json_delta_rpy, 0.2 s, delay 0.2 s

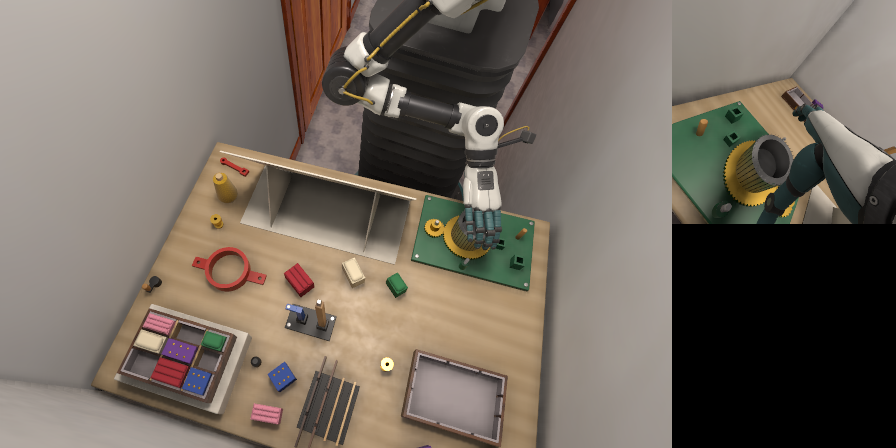R 190 -383 115, 8 -15 -98, 45 -88 17, 96, tips 15 -36 107, 21 130 107, 4 130 109, -13 126 107, -31 120 89. Base. Camera 52 -899 953, -18 40 -90, 92 39 -1

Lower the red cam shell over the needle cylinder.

{"arm": {"position": {"x": 6.0, "y": -16.9, "z": 16.0}, "rotation": {"roll": 0.0, "pitch": -0.2, "yaw": -4.5}, "thumb": {"thumb_x": 0.4, "thumb_y": 1.8, "thumb_z": 1.9}, "index": {"index_x": 0.0, "index_y": -2.5, "index_z": 2.0}, "middle": {"middle_x": 0.1, "middle_y": -1.8, "middle_z": 1.9}, "ring": {"ring_x": -0.1, "ring_y": -2.0, "ring_z": 2.5}, "little": {"little_x": 0.7, "little_y": -1.8, "little_z": 2.5}}}
